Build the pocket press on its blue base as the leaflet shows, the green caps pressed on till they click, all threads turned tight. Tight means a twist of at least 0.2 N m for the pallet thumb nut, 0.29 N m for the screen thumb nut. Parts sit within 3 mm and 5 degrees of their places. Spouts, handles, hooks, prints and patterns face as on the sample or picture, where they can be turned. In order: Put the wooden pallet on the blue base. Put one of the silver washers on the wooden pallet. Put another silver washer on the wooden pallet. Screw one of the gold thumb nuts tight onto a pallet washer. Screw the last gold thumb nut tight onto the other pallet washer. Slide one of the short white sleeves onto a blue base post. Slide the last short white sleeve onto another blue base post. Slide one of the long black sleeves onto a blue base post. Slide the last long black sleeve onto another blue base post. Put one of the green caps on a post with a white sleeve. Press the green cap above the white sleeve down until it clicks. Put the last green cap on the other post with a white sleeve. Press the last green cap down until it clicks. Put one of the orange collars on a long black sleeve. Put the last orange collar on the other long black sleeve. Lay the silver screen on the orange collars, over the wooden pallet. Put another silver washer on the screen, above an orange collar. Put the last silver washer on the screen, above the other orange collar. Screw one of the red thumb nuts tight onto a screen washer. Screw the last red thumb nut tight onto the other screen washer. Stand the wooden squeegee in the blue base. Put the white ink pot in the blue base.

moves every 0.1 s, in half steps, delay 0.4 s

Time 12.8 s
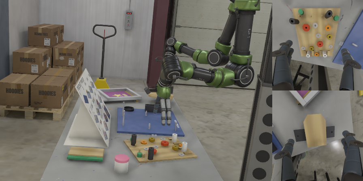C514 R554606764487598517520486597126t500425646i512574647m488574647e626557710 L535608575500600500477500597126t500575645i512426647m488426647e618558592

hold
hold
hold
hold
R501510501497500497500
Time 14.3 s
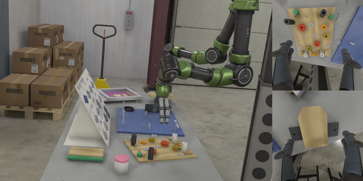C514 R556618766495600507520494598126t500425646i512574647m488574647e623554717 L534608579500600500479500598126t500575645i512426647m488426647e617558594

hold
hold
hold
R501510499
R503522497
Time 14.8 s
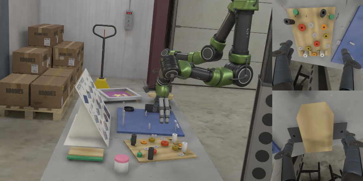C514 R555625765500600500520500598126t500425646i512574647m488574647e618552722 L534608579500600500479500598126t500575645i512426647m488426647e617558594

R504532496
R503534497
R503530497
R501526499500498500500
R501520499
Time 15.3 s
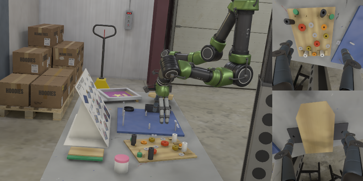C514 R555627765500600500520500598126t500425646i512574647m488574647e618552722 L534608579500600500479500598126t500575645i512426647m488426647e617558594

R501516499
hold
hold
hold
hold
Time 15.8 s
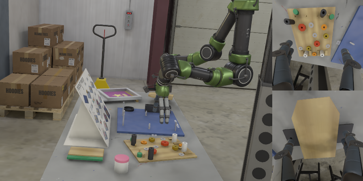C514 R555633764500600500519500598126t500425646i512574647m488574647e617551723 L534608579500600500479500598126t500575645i512426647m488426647e617558594

Rt500505500i500495500m500495500
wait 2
Rt500504500i500496500m500496500
Rt500504500i500496500m500496500
Rt500504500i500496500m500496500
Rt500504500i500496500m500496500
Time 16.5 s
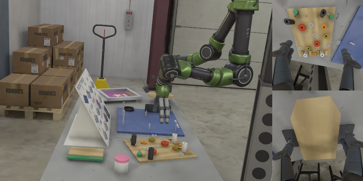C514 R555634764500600500519500598121t500430646i512568647m488568647e617551723 L534608579500600500479500598126t500575645i512426647m488426647e617558594

Rt500504500i500496500m500496500
Rt500504500i500496500m500496500
Rt500504500i500496500m500496500
Rt500504500i500496500m500496500
Rt500501500i500501500m500496500
Rt500513501i500491501m500491501
Rt500528500i500479501m500480501
Rt500540497i500469500m500469500
hold
Rt500540496i500467499m500466499
Rt500539496
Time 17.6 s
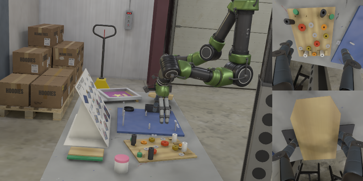C514 R555634764500600500519500598102t500440646i512560647m488559647e617551723 L534607579500600500479500598126t500575645i512426647m488426647e617558594

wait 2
R503492500
R501486499
R501476490504492504500
R500466480509480511500
R498464462517462519500
R493466446523444525500
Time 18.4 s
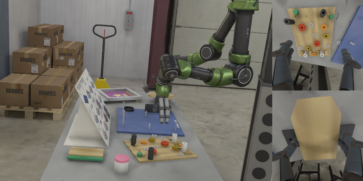C514 R555634764500600500519500598099t500443645i512559647m488559647e617551723 L534608579500600500479500598126t500575645i512426647m488426647e617558594

R491466434527430526500
R490466427529422522500
R490468424529418519500
R488470422530418518500
R488470420530418515500
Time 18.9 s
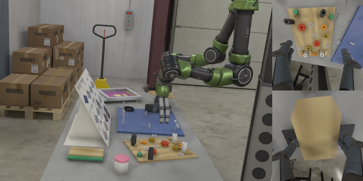C514 R554629759489599508499492600099t500443645i512559647m488559647e622554716 L534607579500600500479500598126t500575645i512426647m488426647e617558594

R488470420531418513500
R488468417531416511500
R487468415533416509500
R485468414534416508500
R485468411533416506500
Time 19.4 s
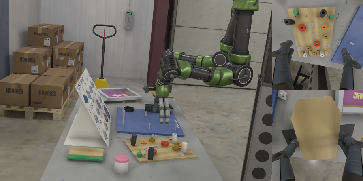C514 R551623745470594516450470581099t500443645i512559647m488559647e631558704 L534608579500600500479500598126t500575645i512426647m488426647e617558594

R485466411534416505500
R485464408533418504500
R484464404533418504500
R481462401533416501500
R481462399533416501500
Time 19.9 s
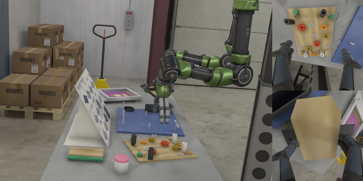C514 R547617728455588515419453534099t500443645i512559647m488559647e639559698 L534608579500600500479500598126t500575645i512426647m488426647e617558594

R479462394532416498500
R479466392530416495500
R478472387530416492500
R476484383528416488500
R475496379528416485500
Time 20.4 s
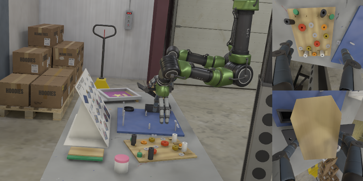C514 R543611709448585507416451475099t500443645i512559647m488558647e643559697 L534608579500600500479500598126t500575645i512426647m488426647e617558594

R472510376528418480500
R472520373526418475500
R472528373525420468500
R472536373525422463500
R473540380524428457500
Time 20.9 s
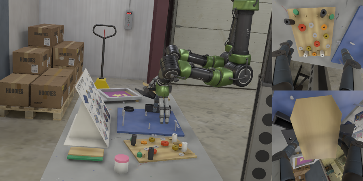C514 R538608687454589496443467425099t500443645i512559647m488559647e639559696 L534608579500600500479500598126t500575645i512426647m488426647e617558594

R473540389522434454500
R480532411519448457500
R486522437513464466500
R495510465509480479500
R498502484
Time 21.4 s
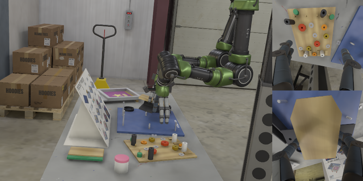C514 R532615662480598494485491402099t500443645i512559647m488559647e621556687 L534608579500600500479500598126t500575645i512426647m488426647e617558594

R501496496501496496500
hold
hold
hold
R501500501499500501500
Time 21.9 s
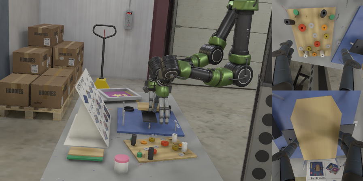C514 R530620652500600500504500400099t500443645i512559647m488559647e606549676 L534608579500600500479500598126t500575645i512426647m488426647e617558594

R503504503
R503508506497500503500
R503512506
R502512504
R503512503
R501514501
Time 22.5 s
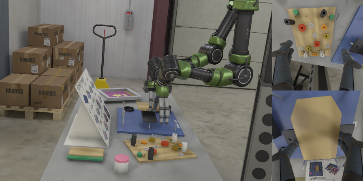C514 R530620652500600500505500400099t500443645i512559647m488559647e605549676 L534608579500600500479500598126t500575645i512426647m488426647e617558594

R501516501
R501522501
R504526501
R504526501
R504524501
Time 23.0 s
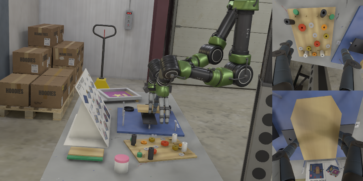C514 R530623653499600499505499400099t500443645i512559647m488559647e605549676 L534608579500600500479500598126t500575645i512426647m488426647e617558594

R501516501
R501510501
hold
hold
hold
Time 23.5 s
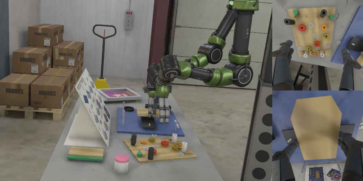C514 R530629653499600499505499400098t500443645i512559647m488559647e604548675 L534608579500600500479500598126t500575645i512426647m488426647e617558594

hold
hold
hold
R503496503
hold
hold
R503496503499500501500
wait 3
R501500501t500520500i500483501m500483501 L501502501t500491500i500509500m500509500
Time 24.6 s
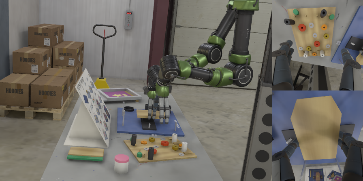C514 R530631653499600499505499400099t500443645i512559647m488559647e603548675 L534608579500600500479500598126t500575645i512426647m488426647e617558594

R501498501t500499500i500500501m500500501 L503506500t500488500i500512500m500512500
Rt500498500i500501500m500501500 L503508500t500489500i500511500m500511500
Rt500498500i500502500m500502500 L503510500t500489499i500511499m500511499
R503496503t500497500i500503500m500503500 L503512500t500489500i500511500m500511500
R504494501t500491500i500508500m500508500 L501514499t500489500i500511500m500511500
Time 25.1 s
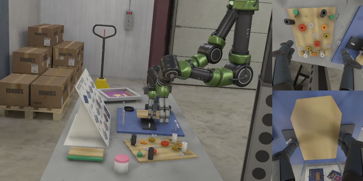C514 R530631653499600499505499400099t500443645i512559647m488559647e604548675 L534608579500600500479500598122t500570646i512431647m488431647e617558594

R504486501t500489500i500509500m500509500 L501516499t500488500i500512500m500512500
R504476504t500493500i500504500m500504500 L503520497t500488500i500512500m500512500
R506462520497508503500 L503524497t500489500i500512500m500512500
R509456539493520504500m500499500 L503528497t500488500i500512500m500512500
R516458576489540509500 L503528497t500488500i500512500m500512500
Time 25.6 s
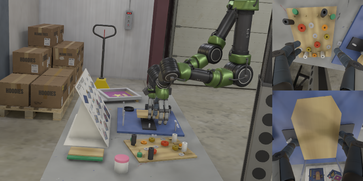C514 R530630653499600499505499400115t500435645i512567647m488566647e604548676 L534610578500600500479500598088t500553646i512448647m488448647e617558594

R522468607483558512500 L503528497t500499500i500501500m500501500
R527476634479570513500 L503528497t500490498i500508499m500508499
R530482645478576515500 L503530497500498500500t500496500i500504500m500504500
R530484648478578515500 L503530497t500491498i500507499m500507499
R532484649481580515500 L501532496t500479494i500517496m500517496
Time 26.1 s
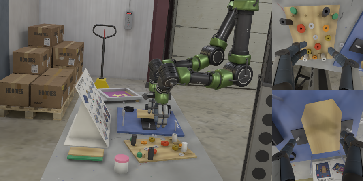C514 R531623660495600495493495400122t500430645i512568647m488569647e608551680 L534616577500600500479500598053t500535646i512466647m488466647e617558594

R530484648482580516500 L501530496t500495499i500504499m500504499
R530484648482580516500 L501530496t500505502i500497501m500497501
R532486646483578517500 L501528496
R532486646486578517500 L501528496
R532486646488580516500 L501528496
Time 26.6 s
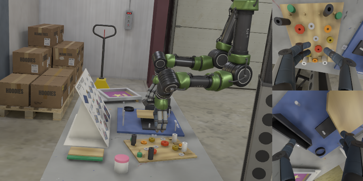C514 R536620687481597487447478418122t500430645i512568647m488569647e621556693 L534622577500600500479500598026t500520642i512477645m488477645e616559594

R529486646489580517500 L501528496
R529486646490580516500 L501524496t500501500
R530486645493580516500 L503520497
R530484645493580516500 L501516499
R529486644495580514500 L501512499
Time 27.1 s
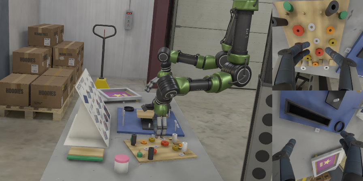C514 R541617716463593491416463459122t500430645i512568647m488569647e631558698 L534628576500600500478500598041t500530645i512471646m488471646e615559594

R529484644496580513500 L501510499
R527484642497580511500 L501510499
R527484642497580509500
R524486637499576507500
R521488614499564504500
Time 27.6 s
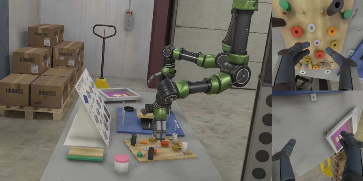C514 R546614744454588509412453509122t500430645i512568647m488569647e633558701 L533631575500600500478500598042t500530645i512471646m488471646e614559593

R516490587499550501500
R513492553500530500500
hold
hold
hold
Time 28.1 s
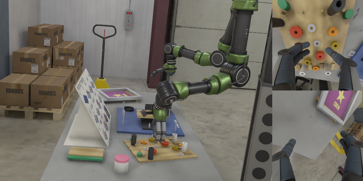C514 R550612771459586530430449550122t500430645i512568647m488569647e629557708 L533633575500600500478500598042t500530645i512471646m488471646e614559593

hold
hold
hold
R500500497
hold
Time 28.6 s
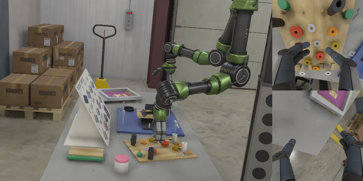C514 R552611776462586533435449557122t500430645i512568647m488569647e627556711 L533633575500600500478500598042t500530645i512471646m488471646e614559593

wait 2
Rt500505501i500497500m500496500 L503510497t500496500i500504500m500504500
Rt500513501i500489500m500489500 L503520497t500495500i500505500m500505500
Rt500512500m500489499 L503528497499498501500t500495500
Rt500511499i500490499m500489499 L501530499t500495500i500505500m500505500
Rt500510500i500490500m500489500 L501526499t500495500i500504500m500504500
Rt500512500i500489500m500487500 L501522499t500495500i500505500m500505500
Rt500512500i500488500m500487500 L503518500500500500500t500495500i500504500m500504500
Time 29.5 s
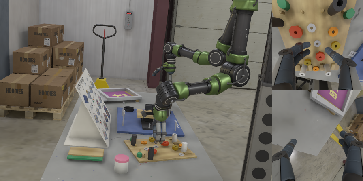C514 R551611776462586533435449557112t500435646i512564647m488564647e627556710 L534634575500600500478500598037t500528645i512474646m488474646e614559593

Rt500511500i500489500m500488500 L501514499t500495500i500504500m500504500
Rt500512500i500489500m500489500 Lt500495500i500504500m500504500
Rt500505500i500490500m500495500 Lt500495500i500504500m500504500
Rt500505500i500495500m500495500 Lt500495500i500504500m500504500
Rt500501500i500499500m500499500 L503500500t500495500i500505500m500505500
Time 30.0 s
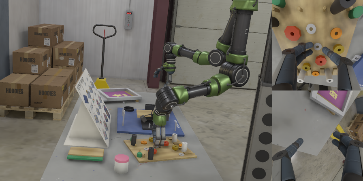C514 R551611776462586533435449557076t500453646i512547647m488545646e627556710 L534639575500600500478500597023t500520645i512480646m488480646e613559593

Rt500505499i500498499m500496500 Lt500495500
Rt500502500i500498500m500498500 Lt500495500i500505500m500505500
Rt500503500i500497500m500497500 Lt500495500i500501500m500502500
Rt500499500i500499500m500499500 Lt500495500i500499500m500499500
Rt500499500m500501500 Lt500498499i500502499m500502499
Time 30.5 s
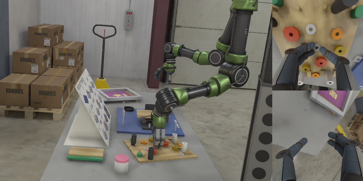C514 R551611776462586533435449557056t500463646i512536647m488536646e627556710 L534640575500600500478500597010t500513645i512486646m488486646e613559592

Rm500501500 Lt500496497i500505498m500505498
L501500499
L501494501
L500484506500502500500
L499466521500508500500
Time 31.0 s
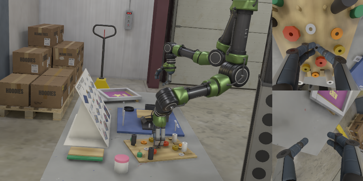C514 R551611776462586533435449557051t500465645i512534647m488533647e627556710 L534640575500600500478500597004t500508646i512487647m488487647e613559592

L498452542500518500500
L496446576500532500500
L495448606500542500500
L493456629500552500500
L492462642503556500500
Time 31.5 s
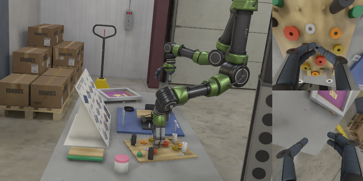C514 R551611776462586533435449557052t500465645i512534646m488534647e627556710 L533638576500600500479500598004t500509645i512488647m488488647e613559593

L491468649503560500500
L491470652503560500500
L492470653503562500500
L492470653503562500500
L491472654501562499500
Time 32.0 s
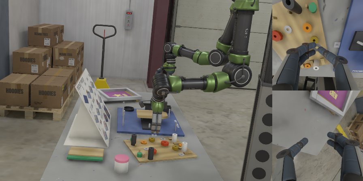C514 R551611776462586533435449557052t500465645i512534646m488534647e627556710 L532629595500600499506501600004t500509645i512488647m488488647e615559592

L491476654501562499500
L491484654501562499500
L489490656503562500500
L489496656503562500500
L491500654503560500500
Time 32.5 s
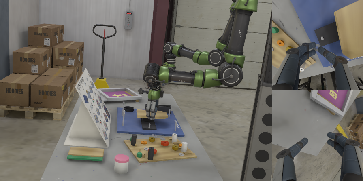C514 R551611776462586533435449557052t500465645i512534646m488534647e627556710 L530623625500600499545501589004t500509645i512488647m488488647e607559592

L492512647503558500500
L493522635501554499500
L494528605500542500500
L497528572501530501500
L501520540
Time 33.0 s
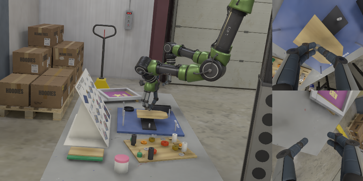C514 R551611776462586533435449557052t500465645i512534646m488534647e627556710 L528622655500600499577501563004t500509645i512488647m488488647e590556602

L502510516503508500500
L502502504
hold
hold
hold
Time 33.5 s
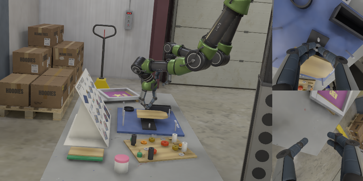C514 R551612776462586533435449557052t500465645i512534646m488534647e627556710 L527627675500600500592500540004t500509645i512488647m488488647e577549617

hold
hold
hold
L500498497
hold
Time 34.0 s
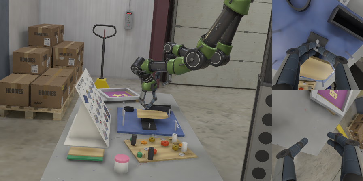C514 R551611776462586533435449557052t500465645i512534646m488534647e627556710 L527627676500600500592500539004t500509645i512488647m488488647e576549617

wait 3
L501502499
L501508501499500501500
L502514504
L502520507500500503500
L503522506
L502520504
L501518501
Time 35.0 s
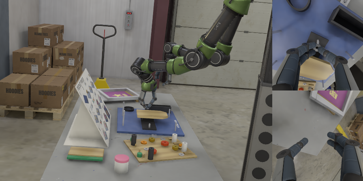C514 R551611776462586533435449557052t500465645i512534646m488534647e627556710 L526628676500600500592500539004t500509645i512488647m488488647e576548618

L501514501
L501512499
L501508499
hold
L501502499
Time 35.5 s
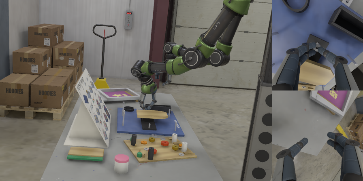C514 R551611776462586533435449557052t500465645i512534646m488534647e627556710 L526632677499600500592501539004t500509645i512488647m488488647e575547619

hold
hold
hold
L503498497
L503496497t500502499i500500499m500499499
